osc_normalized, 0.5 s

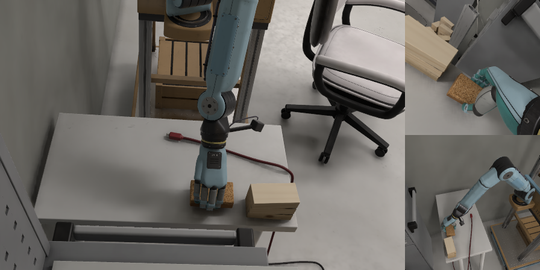R 868 12 42, 0 0 -100, 100 0 0, 57, tips 15 12 124, 21 83 125, 4 84 125, -13 83 122, -27 80 109. Camera 1412 -121 964, -62 9 -78, 1 99 10

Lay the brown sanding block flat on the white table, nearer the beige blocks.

[0.000, 0.013, -0.073, 0.000, 0.000, 0.000, 0.13, 0.000, 0.000, 0.000, 0.000, 0.000, 0.000, 0.000, 0.000, 0.000, 0.000, 0.000, 0.000, 0.000, 0.000, 0.000]
